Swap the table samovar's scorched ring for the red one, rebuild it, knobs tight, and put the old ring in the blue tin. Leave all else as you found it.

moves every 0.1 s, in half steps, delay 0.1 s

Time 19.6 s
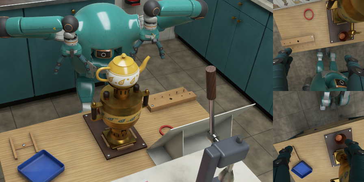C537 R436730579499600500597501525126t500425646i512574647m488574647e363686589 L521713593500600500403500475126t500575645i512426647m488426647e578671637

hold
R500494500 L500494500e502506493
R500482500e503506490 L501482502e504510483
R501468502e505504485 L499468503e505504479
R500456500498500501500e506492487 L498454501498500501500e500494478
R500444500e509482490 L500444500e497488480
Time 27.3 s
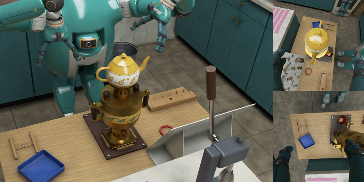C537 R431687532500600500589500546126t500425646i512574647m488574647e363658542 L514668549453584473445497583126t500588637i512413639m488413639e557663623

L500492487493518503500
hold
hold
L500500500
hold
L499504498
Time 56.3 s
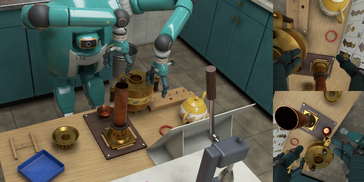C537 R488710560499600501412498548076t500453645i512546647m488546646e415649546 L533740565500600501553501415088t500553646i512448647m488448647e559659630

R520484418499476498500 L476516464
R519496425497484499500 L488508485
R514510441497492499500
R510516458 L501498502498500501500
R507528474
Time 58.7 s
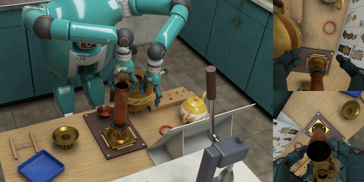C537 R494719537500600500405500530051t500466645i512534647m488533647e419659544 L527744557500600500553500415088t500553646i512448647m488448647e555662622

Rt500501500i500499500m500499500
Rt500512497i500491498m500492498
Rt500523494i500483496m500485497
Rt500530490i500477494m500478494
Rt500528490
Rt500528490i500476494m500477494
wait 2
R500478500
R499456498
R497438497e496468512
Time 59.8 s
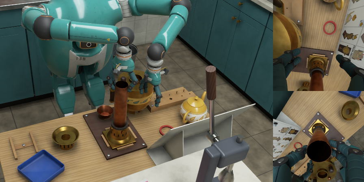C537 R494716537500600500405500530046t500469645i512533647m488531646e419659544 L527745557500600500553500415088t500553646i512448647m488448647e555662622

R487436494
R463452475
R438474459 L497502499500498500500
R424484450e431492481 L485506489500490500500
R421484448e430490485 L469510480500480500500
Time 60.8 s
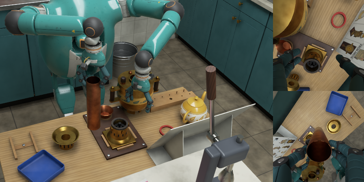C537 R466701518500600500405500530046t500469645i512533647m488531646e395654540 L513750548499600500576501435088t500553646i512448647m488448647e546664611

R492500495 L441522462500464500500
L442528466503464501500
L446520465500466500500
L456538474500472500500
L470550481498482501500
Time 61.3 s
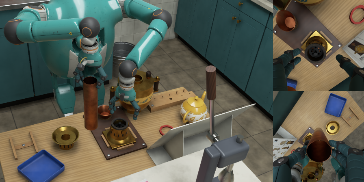C537 R464701517500600500405500530046t500469645i512533647m488531646e394662537 L497756538499600501593501464088t500553646i512448647m488448647e532670599

L486550490498490501500
L495544498
L500526500
hold
hold
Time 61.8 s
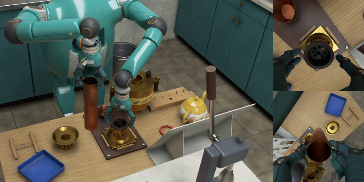C537 R464701517500600500405500530046t500469645i512533647m488531646e394662537 L495767536499600501595501470088t500553646i512448647m488448647e528677595

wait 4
R500498500
hold
hold
L503502501t500495500i500505500m500505500
L503502501501500502500
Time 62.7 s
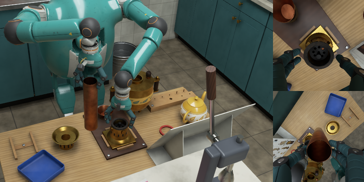C537 R464701517500600500405500530046t500469645i512533647m488531646e394662537 L495767536499600500595501470088t500553646i512448647m488448647e528677595

L503502501i500505500m500505500
Li500505500m500505500
Lt500499500i500505500m500505500
Lt500498500i500505500m500505500
Lt500497500i500505500m500505500
Lt500497500i500505500m500505500
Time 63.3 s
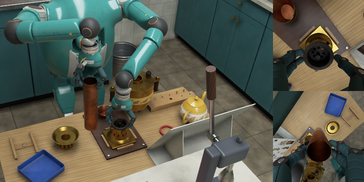C537 R464701517500600500405500530046t500469645i512533647m488531646e394662537 L495767536498600501595502470075t500548646i512456647m488456647e528678596

Lt500497500i500505500m500505500
Lt500499500i500501500m500501500
Lt500494500i500504500m500504500
Lt500490499i500507499m500507499
Lt500489499i500508499m500508499
Lt500488499i500511499m500510499
Lm500511499
hold
L498496501t500488499
L491480504e494480500
L477466507
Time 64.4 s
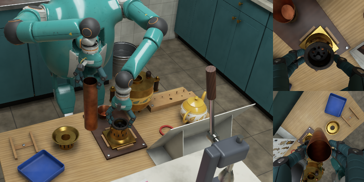C537 R464701517500600500405500530046t500469645i512533647m488531646e394662537 L495766536498600501595502470068t500545645i512459646m488459646e528677596

L445474514
L417494523
L404504523
L402508524
L403514526
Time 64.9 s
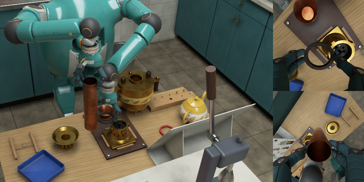C537 R464701517500600500405500530046t500469645i512533647m488531646e394662537 L476763541498600501595502470068t500545645i512459646m488459646e521672593

L402518524500502500500
L404526523
L406530522500500500500
L407534524
L412538522
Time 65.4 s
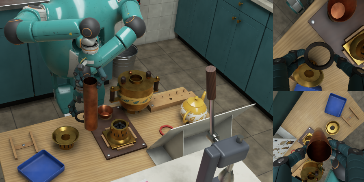C537 R464701517500600500405500530046t500469645i512533647m488531646e394662537 L450769547498600501595502469068t500545645i512459646m488459646e504675588

L430558518
L451572512
L475570507
L493556503
L500540500
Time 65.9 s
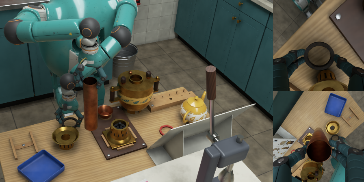C537 R464701517500600500405500530046t500469645i512533647m488531646e394662537 L436785551498600501595502469068t500545645i512459646m488459646e489687587

L502526499
L502514499
hold
R500500500 L500504500
hold
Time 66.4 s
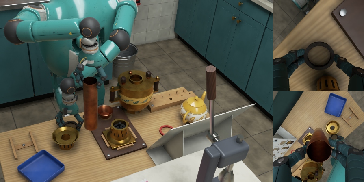C537 R464701517500600500405500530046t500469645i512533647m488531646e394662537 L436790551498600501595502469068t500545645i512459646m488459646e488692587

L500504500500500500500m500510499
Lt500495501i500504501m500504501
Lt500508504i500495503m500494503
Lt500520503i500477503m500477503
Lt500528500i500472500m500472500
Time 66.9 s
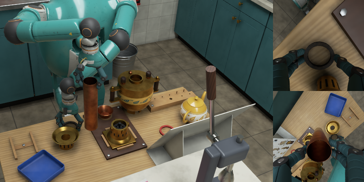C537 R464702517500600500405500530046t500469645i512533647m488531646e394662537 L436790551499600500595501470073t500546647i512457648m488456648e487691587

Lt500527497
Li500488498
Lt500509497i500491498m500491498
Li500491498m500491498
Lt500504498i500492497m500491497
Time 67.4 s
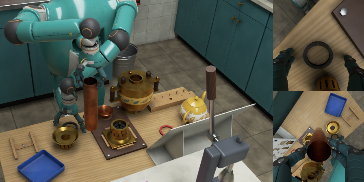C537 R464702517500600500405500530046t500469645i512533647m488531646e394662537 L436790551499600500595501469126t500575645i512428647m488428647e487692587

L502500499t500498499i500501499m500501499
L503480501t500488501i500513501m500513501
L503454501t500485501i500514501m500514501
L514434497t500487501i500513500m500513500
L531428491t500491500i500511500m500511500
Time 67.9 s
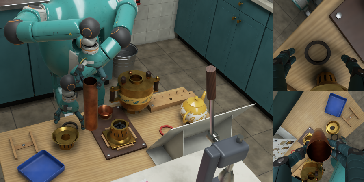C537 R464702517500600500405500530046t500469645i512533647m488531646e394662537 L436784551499600500595501469112t500565646i512436647m488436647e489688587

L555434482t500494500i500511500m500511500
L576446474t500496500i500512500m500512500
L587450470t500495500i500511500m500512500
L588450472t500494499i500511496m500512496
L586454472t500492499i500512491m500512491
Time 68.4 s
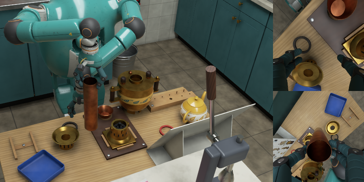C537 R464702517500600500405500530046t500469645i512533647m488531646e394662537 L455768544498600500595501470086t500556646i512452647m488453647e503676588

L590456473t500491499i500513486m500513485
L595462479t500491497i500512487m500511487
L599470491t500491494i500511492m500510492
L599484503t500491491i500510496m500510497
L602494511t500487487i500510499m500511499
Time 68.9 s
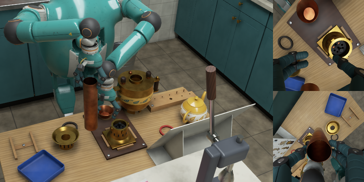C537 R464702517500600500405500530046t500469645i512533647m488531646e394662537 L480758540498600500595502470054t500542641i512471631m488471631e520670593

L602498515t500489490i500506500m500505500
L601500518t500491493i500505500m500505500
L599508520t500494498i500504500m500504500e557494538
L598518523t500495500
L595528526t500494500
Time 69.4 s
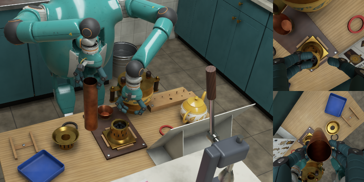C537 R464702517500600500405500530046t500469645i512533647m488531646e394662537 L508759545499600501595502470030t500528629i512480631m488480631e538668603

L592536530t500496500m500500499
L588544531t500495498i500502499m500502499
L584548531497500499500t500495500i500501500m500501500
L585550532t500498499i500502499m500502500
L583550533t500499501i500500501m500500501
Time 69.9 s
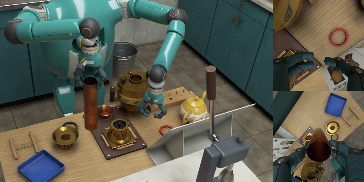C537 R464702517500600500405500530046t500469645i512533647m488531646e394662537 L532770553499600500595501469021t500520629i512482630m488483630e551674613

L562548524t500499500i500499500
L537546514
L515530505t500499500m500499500
hold
hold
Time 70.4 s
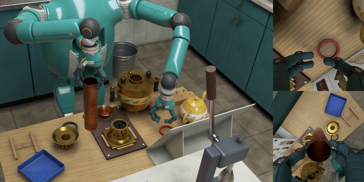C537 R464702517500600500405500530046t500469645i512533647m488531646e394662537 L544780557499600500595501469020t500519629i512482630m488482631e557681618

hold
hold
L501526502
L499552503501500497500
L500560504
L501550502e489526487
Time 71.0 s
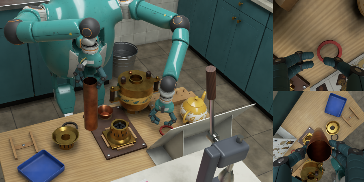C537 R464702517500600500405500530046t500469645i512533647m488531646e394662537 L544784558499600500595501469021t500519629i512482630m488482631e556684617

L502538499
L500526500
L500514500
hold
hold
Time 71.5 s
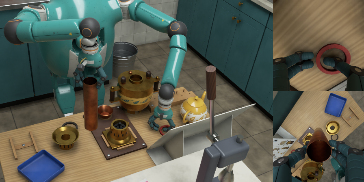C537 R464702517500600500405500530046t500469645i512533647m488531646e394662537 L544795558500600500595500469020t500519629i512482630m488482630e554690615

Lt500500501i500500501
L501504502500498500500t500496501i500503501m500504501
Li500504501
L499502503t500496500i500505500m500505500
Lt500497500i500505500m500505500
